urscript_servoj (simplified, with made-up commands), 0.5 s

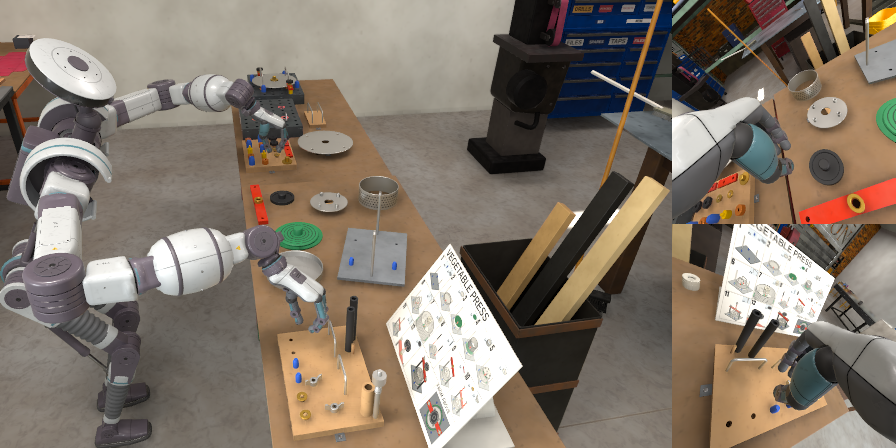R joints 88 92 -63 106 54 -68 64, 632 -691 128, 2 -6 -100, 74 -67 5, 24, tips 21 36 153, 29 81 155, 5 80 155. L joints 108 55 -70 114 59 -82 56, 750 221 194, 0 -1 -100, -100 0 0, 16, tips 21 -40 153, 30 -76 154, 6 -77 154. Torso joints 433. Base. Camera 354 -1709 1107, 27 80 -54, 95 -31 3
right: servoj([1.5396, 1.6110, -1.0968, 1.8572, 0.9462, -1.1949, 1.1103])
right: rq_move(203)
right: set_thumb([0.021, 0.036, 0.153])
right: set_index([0.029, 0.081, 0.155])
right: set_middle([0.005, 0.080, 0.155])
left: servoj([1.8820, 0.9655, -1.2212, 1.9821, 1.0299, -1.4290, 0.9760])
left: rq_move(221)
left: set_thumb([0.021, -0.040, 0.153])
left: set_index([0.030, -0.076, 0.154])
left: set_middle([0.006, -0.077, 0.154])
set_torso([0.433])
set_base([0.000, 0.000, 0.0000])

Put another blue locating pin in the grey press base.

right: servoj([1.4325, 1.6875, -1.1924, 1.8621, 0.8907, -0.9838, 1.1803])
right: set_middle([0.006, 0.080, 0.155])
left: servoj([1.8824, 0.9655, -1.2215, 1.9823, 1.0295, -1.4300, 0.9759])
left: set_thumb([0.022, -0.040, 0.153])
